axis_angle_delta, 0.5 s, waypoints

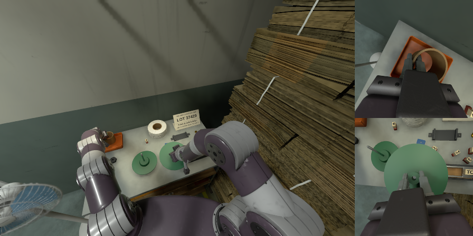R 388 26 217, 46 30 -84, 55 -83 0, 29. L 584 608 83, 41 32 -85, 62 -78 0, 12. Base. Camera 25 4 873, 72 1 -70, 1 -100 0

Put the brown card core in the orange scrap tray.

right position: 0.0 0.0 0.1; rotation: 0.73 -0.68 0.04 0.1; gripper: 0.0
left position: 0.0 -0.1 -3.0; rotation: 0.58 -0.78 -0.23 0.4; gripper: 1.0
base: 0.0 0.0 0.0
